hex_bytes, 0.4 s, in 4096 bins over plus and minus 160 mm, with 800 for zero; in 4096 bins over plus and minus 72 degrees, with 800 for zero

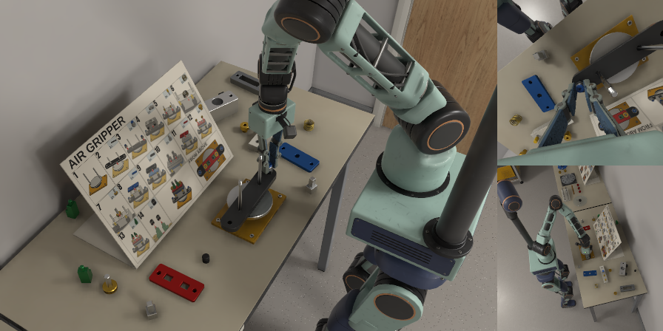R 64 962 942, 0 100 0, -74 -1 -67, 17. Base. Camera 1054, 1 72 69, 100 -1 0

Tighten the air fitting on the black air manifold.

7FA8088007FE7FD7FCC3F800800800
